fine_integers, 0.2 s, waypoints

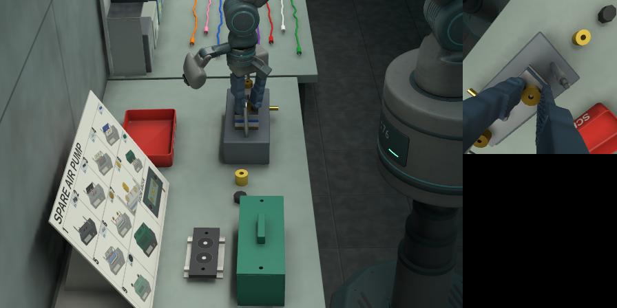R 509 -107 130, 0 -1 -100, 98 19 0, 23. Camera 965 1348 1146, -22 -77 -60, -95 30 -2
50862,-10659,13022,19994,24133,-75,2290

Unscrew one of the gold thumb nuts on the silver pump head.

50625,-10129,13103,12976,28621,-56,31
